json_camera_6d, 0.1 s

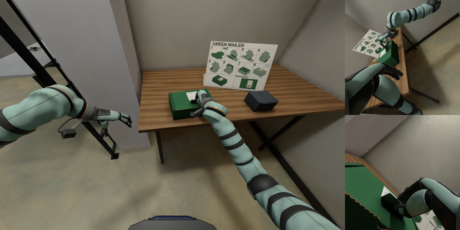R 135 -85 622, -5 10 99, -5 -99 9, 0, tips 13 33 104, 18 44 106, 4 47 105. L -216 57 457, 0 68 73, -87 36 -34, 80, tips 13 7 104, 18 -86 105, 3 -85 105. Base. Head 0 34. Camera 1280, 0 -68 -73
{"right": {"position": [0.135, -0.085, 0.622], "rotation": [-0.997, 0.041, -0.059, -0.046, -0.994, 0.094], "gripper": 0.000, "thumb": [0.013, 0.033, 0.104], "index": [0.018, 0.044, 0.106], "middle": [0.004, 0.047, 0.105]}, "left": {"position": [-0.216, 0.057, 0.457], "rotation": [0.499, 0.636, -0.588, -0.867, 0.364, -0.341], "gripper": 0.080, "thumb": [0.013, 0.007, 0.104], "index": [0.018, -0.086, 0.105], "middle": [0.003, -0.085, 0.105]}, "base": [0.000, 0.000, 0.000], "head": [-0.002, 0.595]}

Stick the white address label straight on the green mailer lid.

{"right": {"position": [0.134, -0.088, 0.627], "rotation": [-0.994, 0.084, -0.074, -0.102, -0.953, 0.284], "gripper": 0.019, "thumb": [0.013, 0.020, 0.104], "index": [0.018, 0.056, 0.105], "middle": [0.004, 0.056, 0.105]}, "left": {"position": [-0.216, 0.057, 0.457], "rotation": [0.499, 0.636, -0.589, -0.867, 0.364, -0.341], "gripper": 0.079, "thumb": [0.013, 0.007, 0.104], "index": [0.018, -0.085, 0.105], "middle": [0.003, -0.086, 0.105]}, "base": [0.000, 0.000, 0.000], "head": [-0.001, 0.595]}
